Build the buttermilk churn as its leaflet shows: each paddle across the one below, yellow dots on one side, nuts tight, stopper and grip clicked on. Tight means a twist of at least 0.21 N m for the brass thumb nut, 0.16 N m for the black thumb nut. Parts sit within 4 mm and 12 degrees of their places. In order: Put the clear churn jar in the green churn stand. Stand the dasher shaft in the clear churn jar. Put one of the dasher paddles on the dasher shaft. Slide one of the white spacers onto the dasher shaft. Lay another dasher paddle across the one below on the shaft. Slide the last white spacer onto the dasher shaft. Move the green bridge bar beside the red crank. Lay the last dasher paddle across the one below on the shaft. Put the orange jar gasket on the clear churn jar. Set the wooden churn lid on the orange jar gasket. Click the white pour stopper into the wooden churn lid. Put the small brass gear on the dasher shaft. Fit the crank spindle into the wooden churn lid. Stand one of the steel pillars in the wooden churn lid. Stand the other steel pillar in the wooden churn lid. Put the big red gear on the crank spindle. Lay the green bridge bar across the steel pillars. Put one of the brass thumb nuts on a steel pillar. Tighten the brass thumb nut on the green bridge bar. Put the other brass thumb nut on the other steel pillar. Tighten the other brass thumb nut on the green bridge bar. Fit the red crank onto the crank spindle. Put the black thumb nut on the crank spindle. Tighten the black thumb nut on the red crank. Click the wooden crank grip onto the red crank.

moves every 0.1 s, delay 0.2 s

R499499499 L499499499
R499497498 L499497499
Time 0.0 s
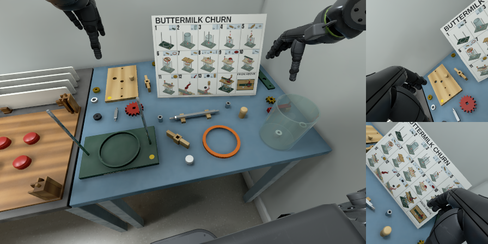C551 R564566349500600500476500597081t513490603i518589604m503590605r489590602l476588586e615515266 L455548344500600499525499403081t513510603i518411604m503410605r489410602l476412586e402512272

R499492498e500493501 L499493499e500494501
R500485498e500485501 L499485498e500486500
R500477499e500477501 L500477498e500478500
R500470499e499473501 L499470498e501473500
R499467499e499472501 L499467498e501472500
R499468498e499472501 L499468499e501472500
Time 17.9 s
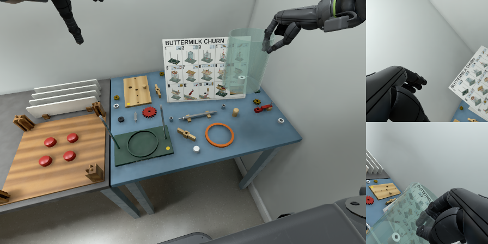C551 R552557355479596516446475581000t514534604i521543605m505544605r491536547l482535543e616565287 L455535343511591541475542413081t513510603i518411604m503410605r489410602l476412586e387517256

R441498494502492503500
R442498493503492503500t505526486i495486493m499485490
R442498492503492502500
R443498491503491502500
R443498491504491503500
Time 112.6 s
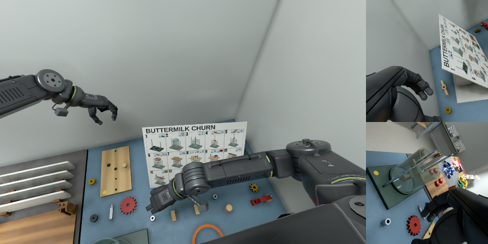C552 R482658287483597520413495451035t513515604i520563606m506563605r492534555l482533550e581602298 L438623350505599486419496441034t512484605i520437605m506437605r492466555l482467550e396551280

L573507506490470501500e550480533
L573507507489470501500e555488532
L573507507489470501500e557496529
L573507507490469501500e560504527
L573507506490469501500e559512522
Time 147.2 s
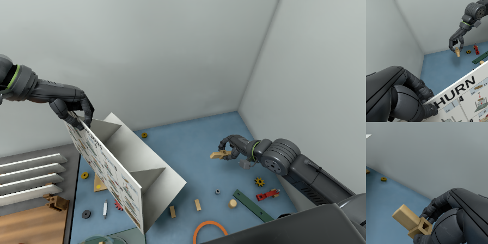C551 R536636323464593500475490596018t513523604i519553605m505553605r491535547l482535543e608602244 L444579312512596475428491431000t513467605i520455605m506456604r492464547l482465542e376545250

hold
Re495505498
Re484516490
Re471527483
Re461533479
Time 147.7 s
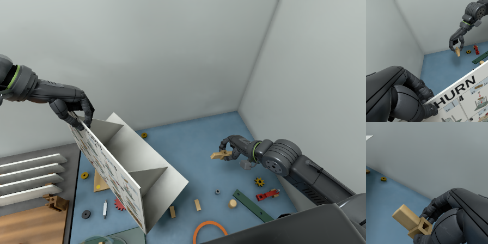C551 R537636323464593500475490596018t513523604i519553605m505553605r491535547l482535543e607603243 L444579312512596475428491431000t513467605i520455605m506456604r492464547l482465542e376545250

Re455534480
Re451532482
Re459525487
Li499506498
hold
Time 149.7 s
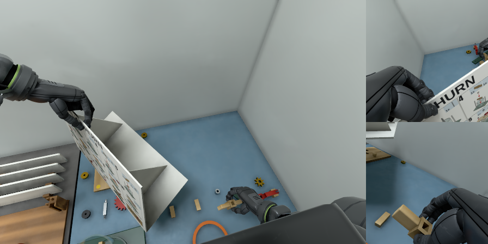C551 R542656285464593501475490596018t513523604i520553605m505553605r491536547l482535543e588592197 L444579312512596475428491431000t513467605i520455606m506456604r492464547l482465542e376545250

hold
hold
hold
hold
hold
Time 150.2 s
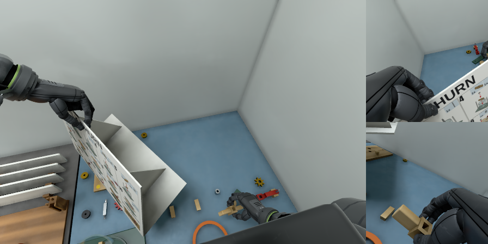C551 R542657283464593500475490596018t513523604i520553605m505553605r491536547l482535543e588592196 L444579312512596475428491431000t513467605i520455606m506456604r492464547l482465542e376545250

R500500499
R499500499t502513496i499495499
hold
hold
hold
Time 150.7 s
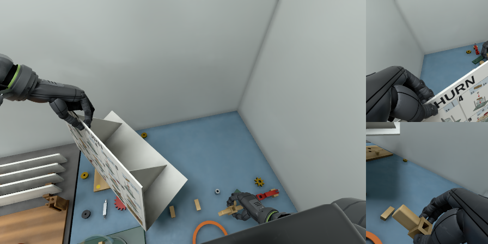C551 R542657283464593500475490596018t513523604i520553605m505553605r491536547l482535543e588592196 L444579312512596475428491431000t513467605i520455606m506456604r492464547l482465542e376545250

hold
L516503509500494500500
L532507519500488500500
L545511526500484500500
L549512528501482500500m498508496
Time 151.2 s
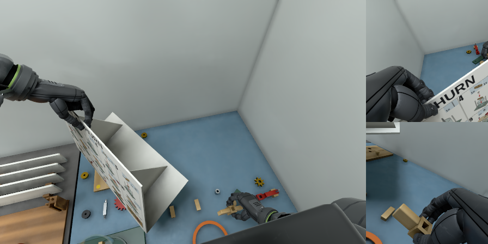C551 R541657283464593500475490596018t514523604i520553605m505553605r491536547l482535543e588592196 L446579313512596475430491429000t513467605i520455606m506456604r492464547l482465542e378544254

L551512527501482500500e524491541
L552511525501481500500e528490542
L552511522501481499500e532491542
L553511520502481499500e535492541
L554511518502482499500e539492540
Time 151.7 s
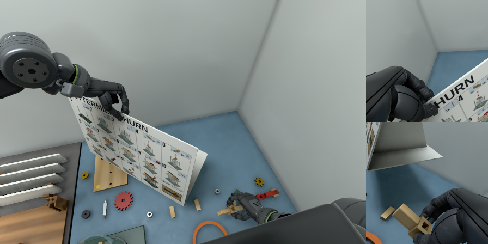C551 R541658283464593500475490596018t514523604i520553605m505553605r491536547l482535543e587592196 L466585325518596478450489414000t513467605i520455606m505457604r492464547l482465542e388541271

L555511516502482500500
L555511513501482500500
L556511511501481500500
L556511508501481499500
L556512506501482499500
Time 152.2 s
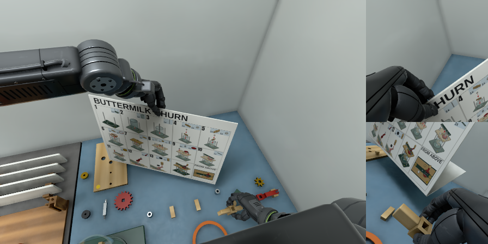C551 R541657283464593500475490596018t514523604i520553605m505553605r491536547l482535543e587592196 L486590332522596483472490405000t513467605i520455606m505457604r492464547l482465542e402539284

Rt500513497 L553513505501483499500e556504526
L547516503501485500500e553506521
L533521502501489500500e538509514
L518525500e522513508
L506519499
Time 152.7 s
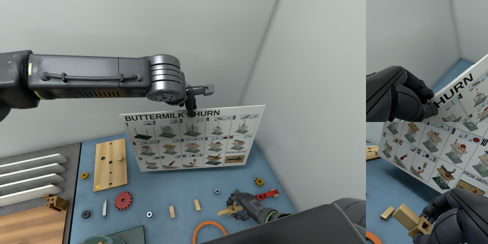C551 R541658283464593500475490596018t513523604i520553605m505553605r491536547l482535543e587592196 L510597335526596489498489401000t513467605i520455606m505457604r492464547l482465542e427542298

hold
hold
L499499499501500500500
hold
hold
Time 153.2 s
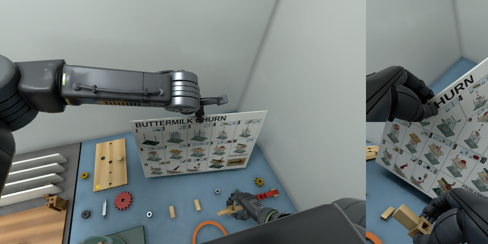C551 R541657283464593500475490596018t513523604i520553605m505553605r491536547l482535543e587592196 L514603335526596491501490401000t513467605i520455606m505457604r492464547l482465542e430544299

hold
hold
hold
L497498498
hold
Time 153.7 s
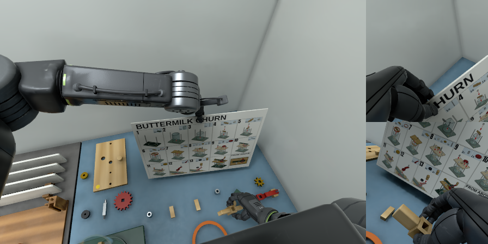C551 R541657283464593500475490596018t513523604i520553605m505553605r491536547l482535543e587592196 L514603336526596491501490400000t513467605i520455606m505457604r492464547l482465542e429544299

L497498498
hold
L499498498
Lt500487496i499506498m499506496
hold
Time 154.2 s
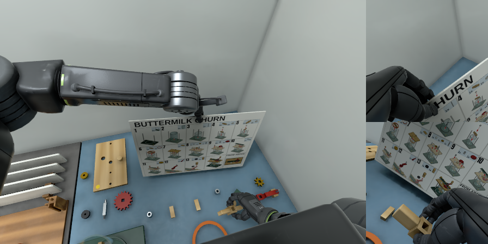C551 R541657283464593500475490596018t513523604i520553605m505553605r491536547l482535543e587592196 L513603335526596491501490400000t513467605i520455606m505457604r492464547l482465542e429544299

L499500498
L499507497500501500500
L499515496500502500500
L499521496500503500500
L499522496500503500500
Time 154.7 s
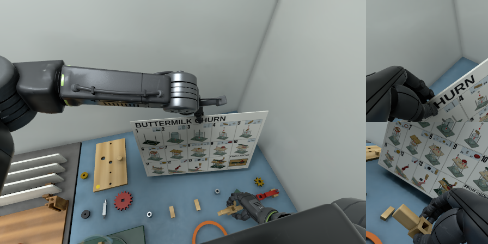C551 R541657283464593500475490596018t513523604i520553605m505553605r491536547l482535543e587592196 L513603335526596491501490400000t512467605i521455606m504456604r492464547l482465542e429545299

L498518497
L499515498
L499511502499501499500
L498510507497500499500
L497508515494500499500
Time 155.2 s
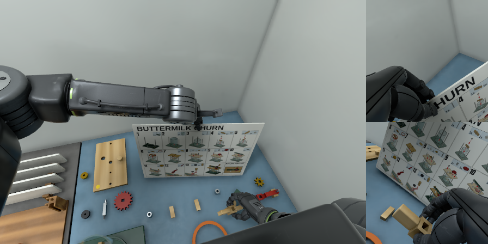C551 R541657283464593500475490596018t513523604i520553605m505553605r491536547l482535543e587592196 L513612334525596490498490401000t512467605i521455606m504456604r492464547l482465542e429550299

L497509521491500499500e507503502
L497511525490500500500
L497512526489500499500
L496513525489500499500
Rt499513496m500495498 L496514524489500499500
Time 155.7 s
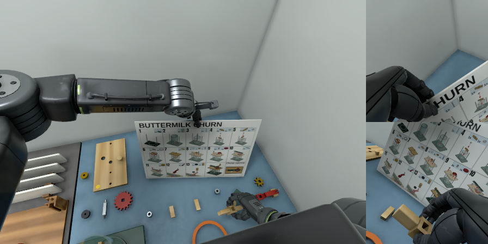C551 R541657283464593500475490596018t513523604i520553605m505553605r491536547l482535543e587592196 L512615342527594480497480402000t513467605i521455606m504456604r492464547l482465542e432553300

L496514524489500500500
L497514522490500500500
L498511518492500500500e520520500
L499509513494500500500t499491497i498505498m500505498e517519499
Lt500497499i500501499m500501499e509515498
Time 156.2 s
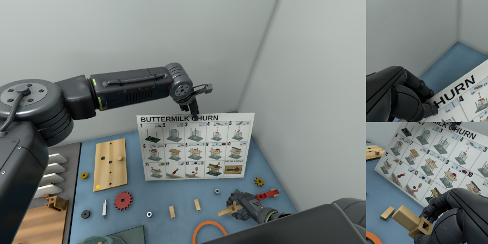C551 R541657283464593500475490596018t512523604i520553605m506554605r491536547l482535543e587592196 L512620352527590466497466406000t513467605i521455606m504456604r492464547l482465542e438558300

Rt502513496m499493498 L499503502t500501500i500499500m500499500
Li501497500m500497500
Lt500500499i500497500m500497500e501508499
Lt500500499i500496500m500497500
Lt500504499i500493500m500493501r500500501l500500501
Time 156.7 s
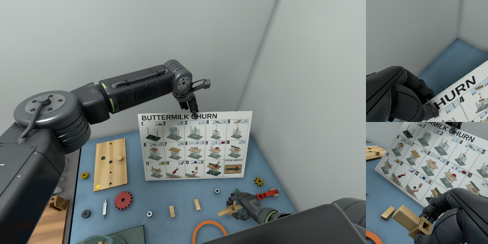C551 R541657283464593500475490596018t512523604i520553605m505554605r491536547l482535543e587592196 L511622356527588461497461408004t513471606i521454605m504455603r492464547l482465542e443564301

Lt500509498i500489500m500487501l500501503
Lt500514498i500487500m500484502r500502505l501502505
Lt500510499m501489501r500501503l500501503
Lt500504500i499495500m501496501l501502503
Lr500500502l500501502
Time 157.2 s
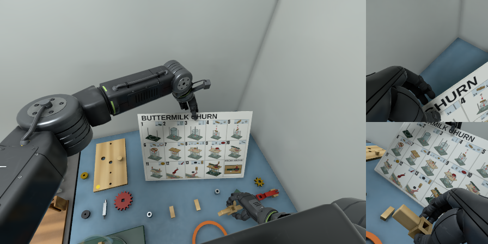C551 R541658283464593500475490596018t512523604i520553605m505553605r491536547l482535543e587592196 L511623355527588461497461408029t513482604i521441605m504440605r492466550l482466546e442565300

Ll501501502
hold
Lr500500502l500500501
L497493501
L494483505l500500501
L491476509r500500501
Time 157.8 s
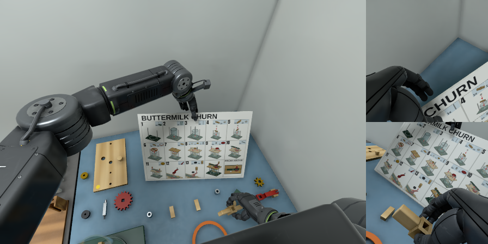C551 R541658283464593500475490596018t512523604i520553605m505553605r491536547l482535543e587592196 L511623355527588461497461408033t513484604i520438605m505439606r492466554l482468549e442565300

L491473510r500500501
L493479508
L495487504
hold
hold
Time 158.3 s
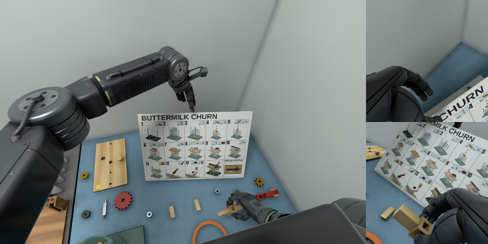C551 R541657283464593500475490596018t512523604i520553605m505553605r491536547l482535543e587592196 L509614359527588461497461408033t513484604i520438605m505439606r492466555l482468550e442561300

hold
Rt503513496 L497486498
L492473498
L473472496e473484498
L453480495
L436491493
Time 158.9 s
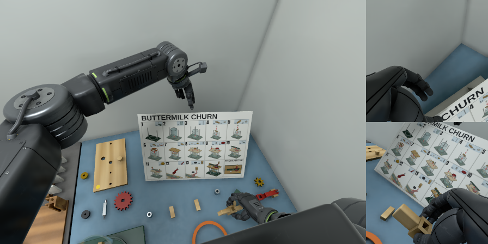C551 R541658283464593500475490596017t514523604i520553605m505553605r491536547l482535543e587592196 L508610359527588461497461408033t513484604i520438605m505439606r492466555l482468550e441559301

L429496493
Rt500513496 L427499492
L428500492499500500500e449502478
L429503492e453501477
L430508492e457504475
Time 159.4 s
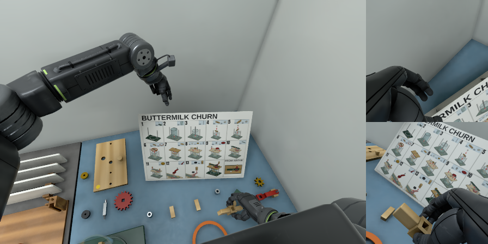C551 R541657283464593500475490596017t514523604i520554605m505553605r491536547l482535543e588592196 L481605357528588462497461408033t513484604i520438605m505439606r492466555l482468550e416557294

L432517492e462508475
R500499499 L435523493e467511475
L438530493e473513478
L443534494
L451532495
